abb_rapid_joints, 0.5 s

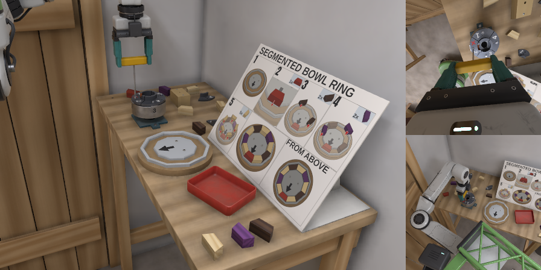R joints -17 98 79 96 -99 -100 82, 712 -254 196, 0 0 -100, 29 -96 0, 75. Torso joints 357. Base. Camera -337 -327 527, 87 -11 -48, -11 -99 4
MoveAbsJ [-16.6,98.1,79.0,96.4,-99.5,-100.0,81.7], vmax, fine, tool0;
g_MoveTo 74.7;
Set_torso [356.5];
Set_base [0.0,0.0,0.0];

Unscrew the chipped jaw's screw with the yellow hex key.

MoveAbsJ [-16.9,98.1,78.7,96.8,-99.4,-100.2,144.1], vmax, fine, tool0;
g_MoveTo 64.8;
